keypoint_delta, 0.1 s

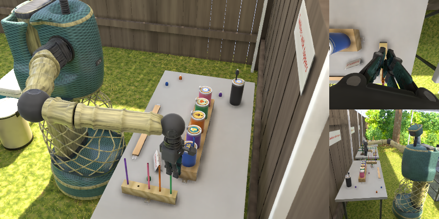R 29 952 799, 3 100 -2, -52 0 -85, 7. Base. Camera 1147, 0 63 78, 100 1 0

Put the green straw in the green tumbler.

R500500500498500496502500504 B500500500
